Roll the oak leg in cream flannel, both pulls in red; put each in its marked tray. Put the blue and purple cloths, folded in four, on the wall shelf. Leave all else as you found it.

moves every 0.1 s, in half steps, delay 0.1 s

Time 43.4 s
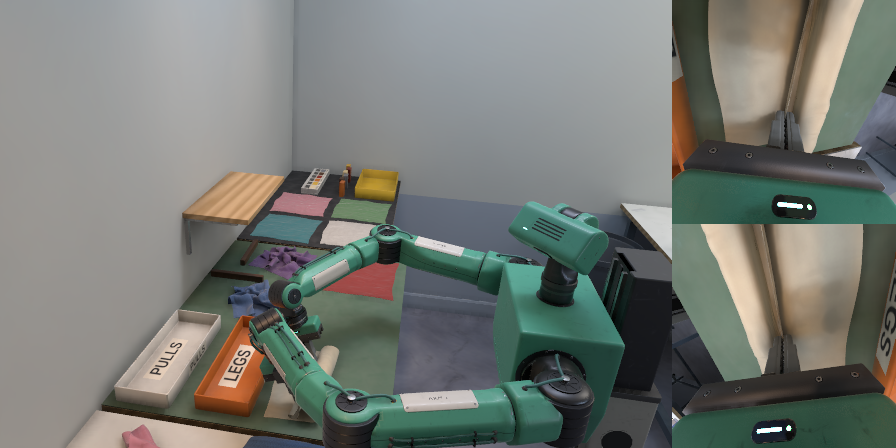C524 R494739555536593493409537518002e546676617 L487739518537593493591463482002e512683441

R496500502500500500510 L497500499500500500510
R492500502500500500515 L491500500498500501515
R492500502 L492500502
R492500502500500500509 L493500504500500500509
R494498501 L494500501
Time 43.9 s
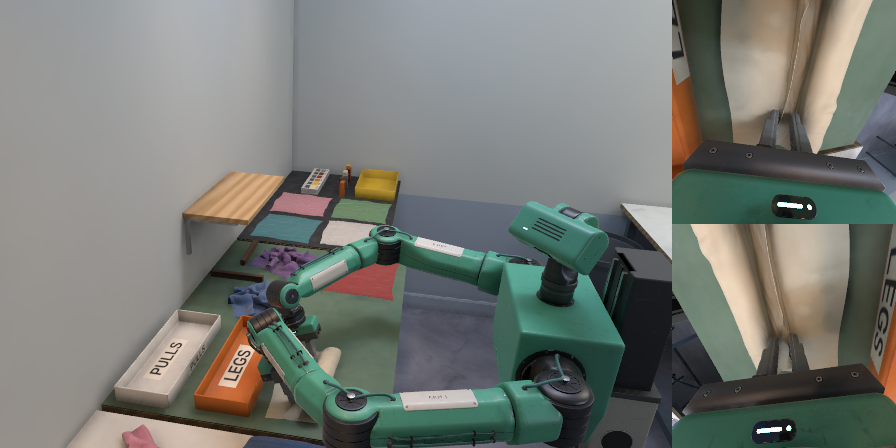C524 R492740555537593493409537518026e545676616 L485739518537593492591463482026e512683442

R496496500 L496496500
R498492501502500504500 L498490501501500506500
R498484501503500510500 L498482501503500510500
R498474501502500513500 L497474499503500510500
R498466501501500511500 L496466500503500510500
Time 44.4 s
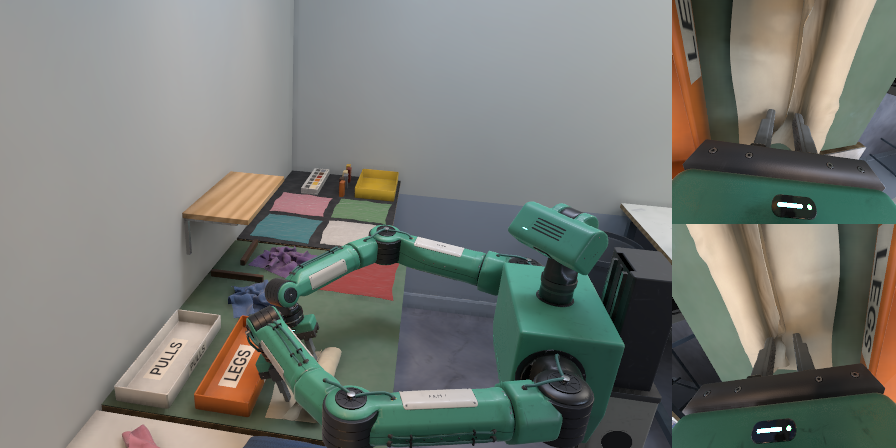C524 R490737555532594494407533518026e546674617 L483737518533594494593467482026e512681441

R498466501503500510500 L496466502501500511500
R497470499503500510496 L501470502501500511496e502474495
R502476499502500513500 L503476501503500514500e504478485
R506480499503500516496 L506480499503500516496
R514482497504500518500 L513482496503500516496
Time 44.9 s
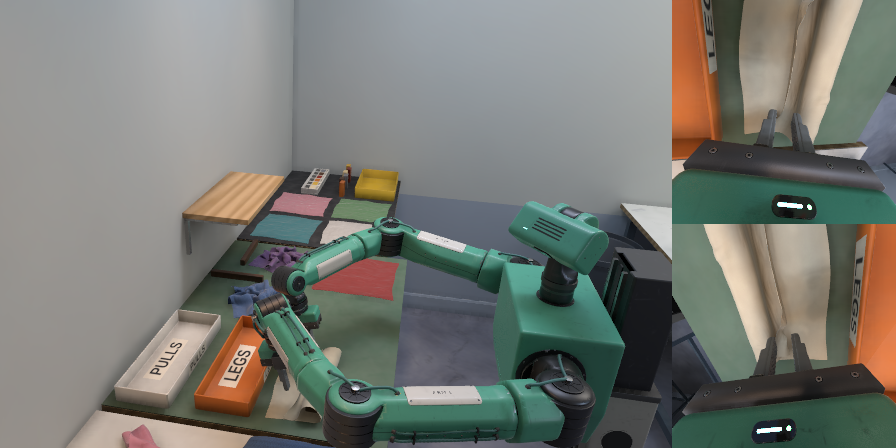C524 R490730556522598496404522519018e548668620 L482730519521598495596478481021e513675437

R521484497503500516496e514478520 L521484497503500516496
R527486496503500516500 L527486496503500516496
R532488493503500516496 L532488493503500516496
R537490493503500516500 L537490493503500516496
R537492493503500514497 L535490494503500516497
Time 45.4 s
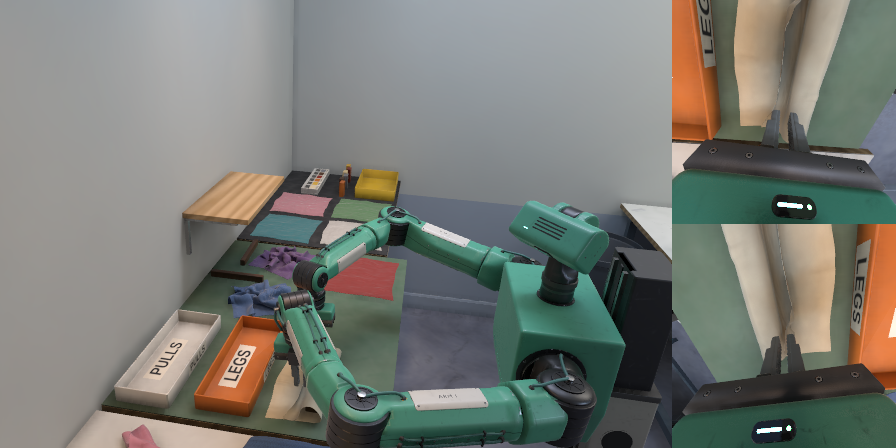C524 R497726554504600500402504519010e553663627 L490726517504600499598496481010e514672429

R523496497500500509500 L522494496503500510497
R508498498500500504497
R502498499500500500500 L500500500499500498497
hold
R503500501 L503500501
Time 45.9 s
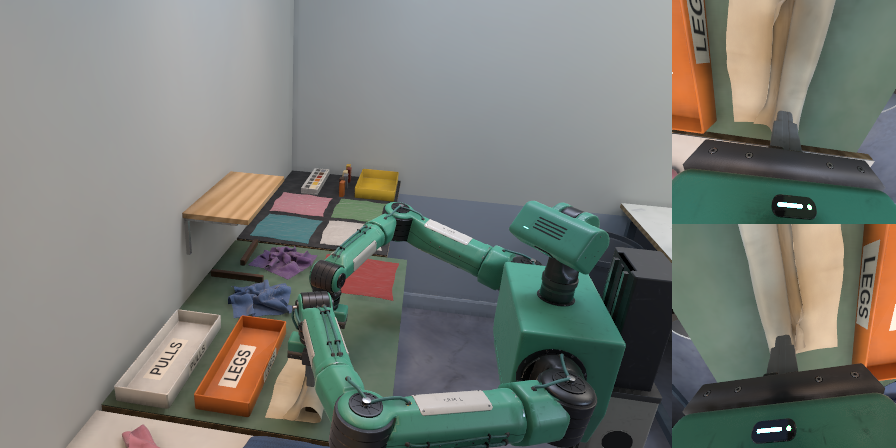C524 R500726554500600500402500519000e554662629 L492726517500600500598500481000e515671427

R501508502 L502506499
R498516501 L498516501
R497520499 L496520500
R500520500 L496520502
R500520500 L498518501
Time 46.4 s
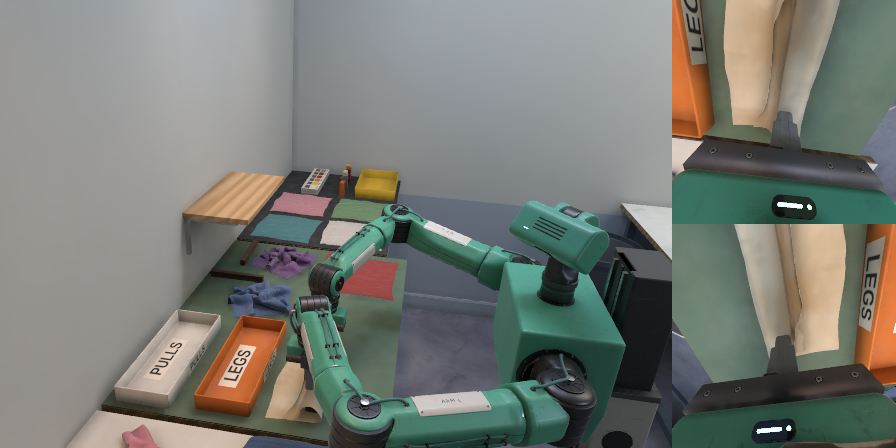C524 R499730554500600500402500519000e554665629 L492730517500600500598500481000e515674427

R500518500e496508496 L500518500
R498518501e494506492 L497520499
R498516501 L497518499
R500512500 L498520501
hold
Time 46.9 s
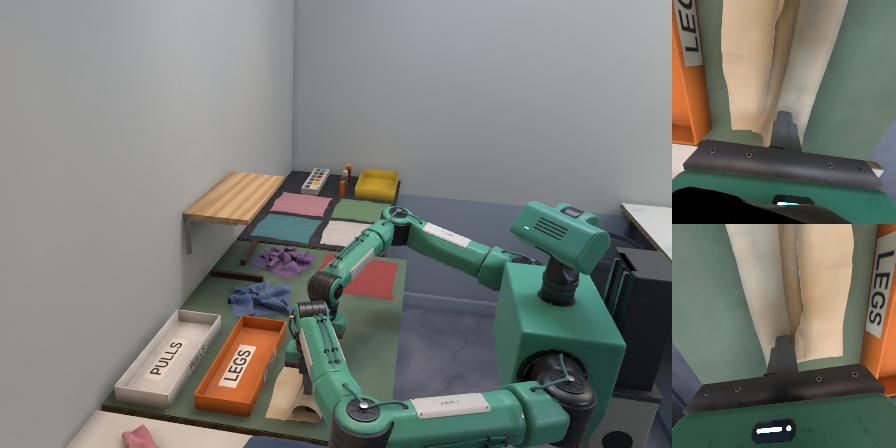C524 R499735554500600500402500519000e553666629 L491732517500600500598500481000e514675427

hold
L499520498
hold
hold
R497498499
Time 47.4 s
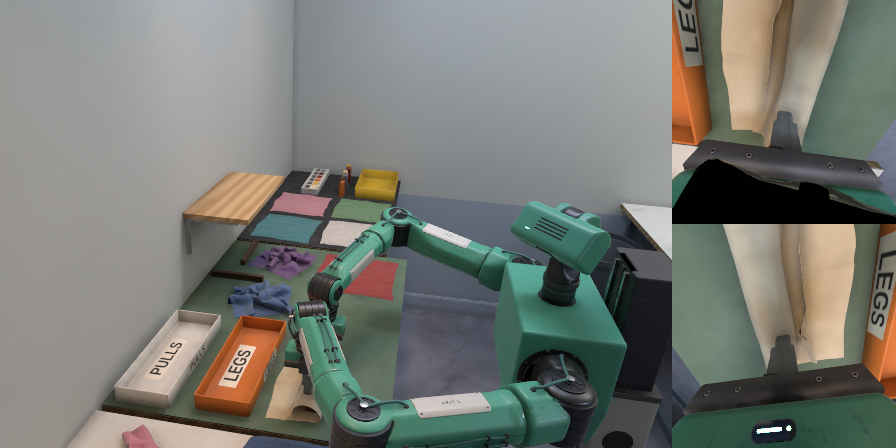C524 R499735554500600500402500519000e553666628 L491732517500600499598500481000e514676428

hold
R499500498
hold
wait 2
R498502501 L499512498e500500500
R498504501 L497504499
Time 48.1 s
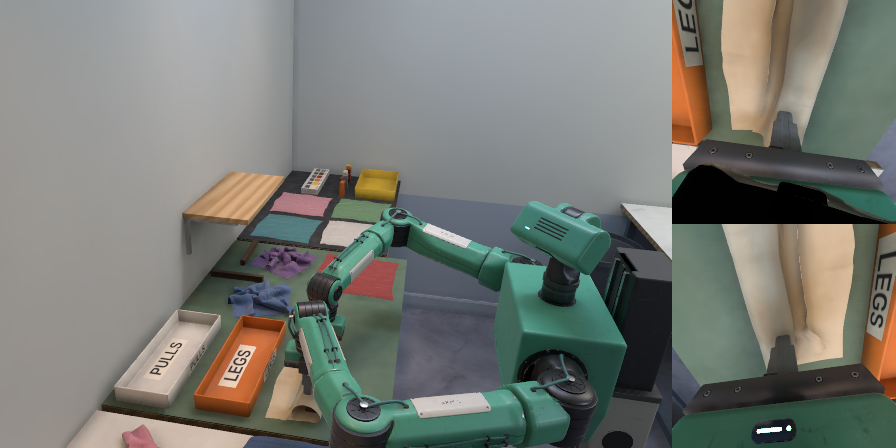C524 R499735554500600500402500519000e553667628 L491732517500600499598499481000e514675428

R494502501 L492502502
R490502503 L486502503
R490502503 L484502503
R490502503 L486502503
R490502503 L484504503
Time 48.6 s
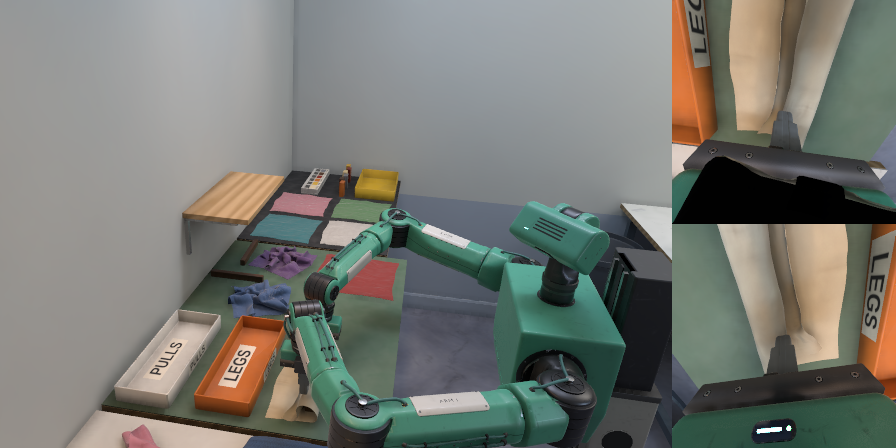C524 R496735554500600500402500519000e552667627 L488732518500600500598499481000e514675429

R490504503 L484506503
R490506503 L486508503
R490506503 L486510503
R490508503 L487512502
R492510502 L487512502
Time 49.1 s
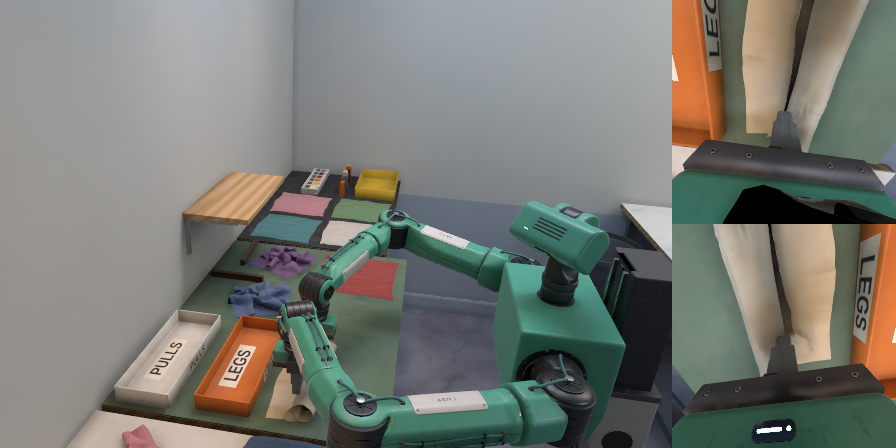C524 R492736555500600500402500519000e552668626 L483735518500600500598500481000e514676431

R494508501 L490510503
R494506501 L492510502
L496506502
L500502500
hold
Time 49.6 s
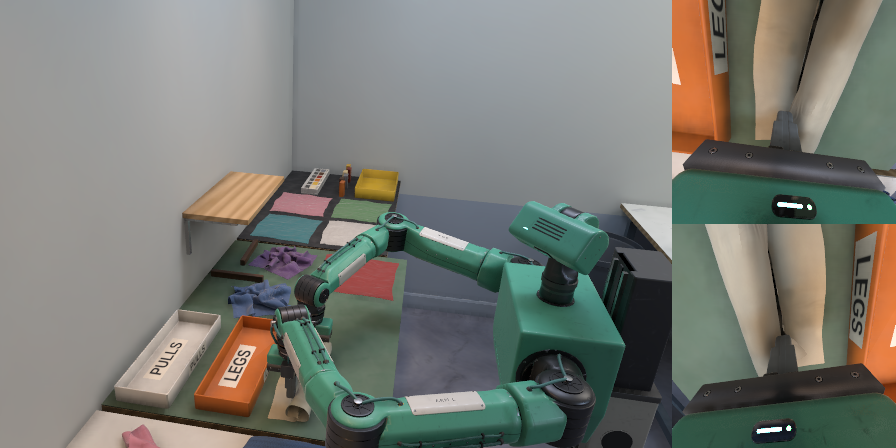C524 R491738555500600500402500519000e551669626 L480737519500600500598500481000e513678432

hold
R502500499
hold
hold
R504500498
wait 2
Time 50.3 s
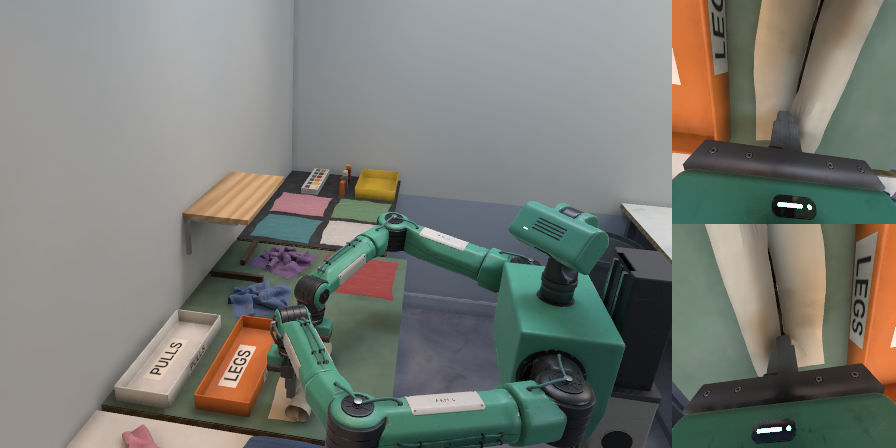C524 R491738555500600500402500519000e551669626 L480737519500600500598500481000e513678432

hold
R496500502 L495502503
R488504504 L488506504
R488504504 L487504502
R490498503 L491500500
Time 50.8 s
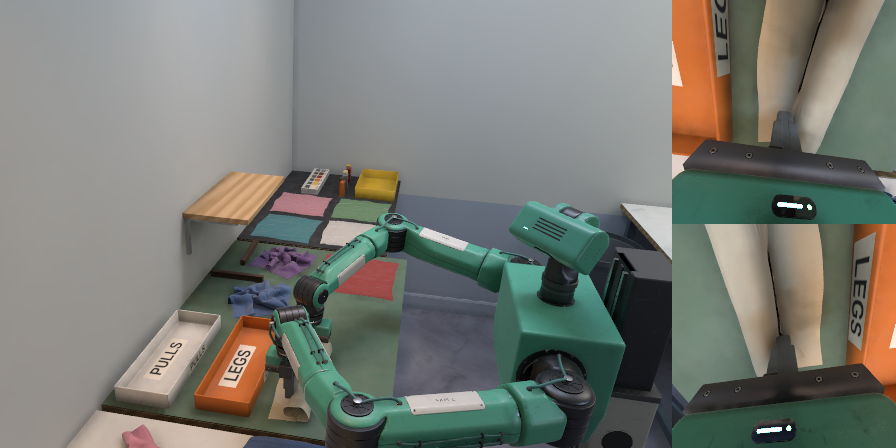C524 R489739555500600500402500519000e550670625 L479738519500600500598500481000e513678433

R496490500 L496492502
R498484501 L500486500
R498478501e500484496 L500480500
R500472500e500482496 L500476500
R500472500 L503474501
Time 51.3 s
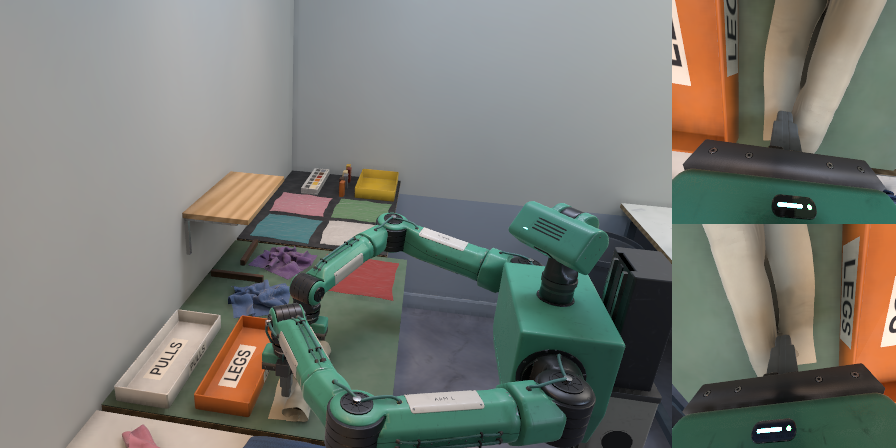C524 R488735556500600500402500519000e550667624 L477734520500600500598500481000e513677434

R503474501 L504476500
R508478498 L508480498
R514482497 L514482497e501488497
R522486496 L524484495e503486492
R529488495 L530488494
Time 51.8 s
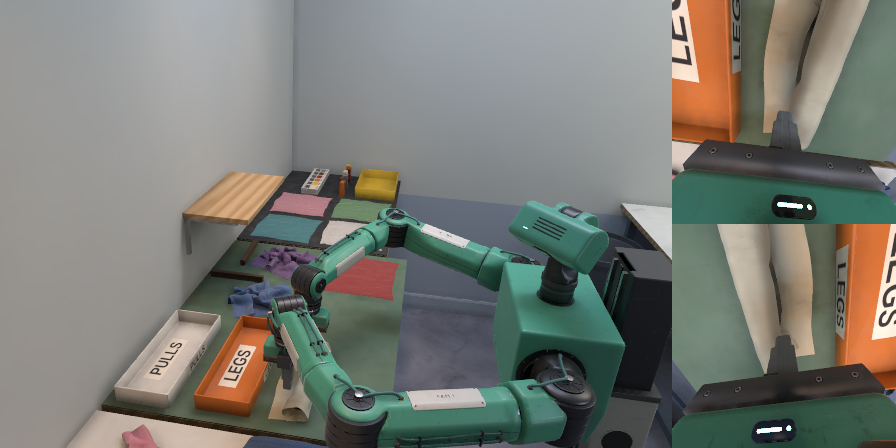C524 R489730555500600500402500519000e551664625 L479730519500600500598500481000e513673432

R521492497 L520494495
L506494499
hold
hold
R502506499 L502506499
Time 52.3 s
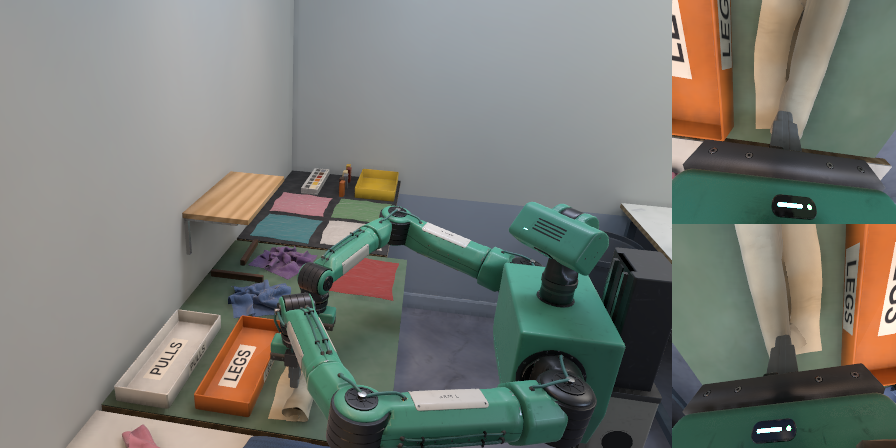C524 R492729555500600500402500519000e552664626 L482729519500600500598500481000e514673431

R502514499 L502512499
R500516500 L502516499
R500514500 L501516502
R502514499 L501514502
R502514499 L502512499
